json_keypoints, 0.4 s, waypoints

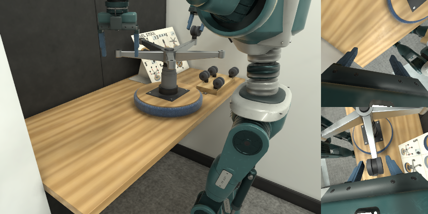R 369 -343 326, 6 49 -87, 99 -10 1, 62. L 391 219 317, 0 0 -100, -87 -49 0, 93. Base. Camera -108 818 507, 45 -77 -45, -86 -50 1
{"right": {"points": [362.1, -401.3, 430.4, 328.4, -338.5, 325.5, 410.3, -347.0, 326.4]}, "left": {"points": [390.9, 219.5, 437.1, 341.8, 191.3, 317.1, 440.2, 247.4, 317.1]}, "base": [0.0, 0.0, 0.000]}

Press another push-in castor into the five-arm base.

{"right": {"points": [340.1, -442.1, 458.0, 312.3, -376.7, 353.0, 392.5, -395.3, 352.4]}, "left": {"points": [390.8, 219.5, 436.7, 341.7, 191.4, 316.7, 440.1, 247.4, 316.7]}, "base": [0.0, -0.1, 0.000]}
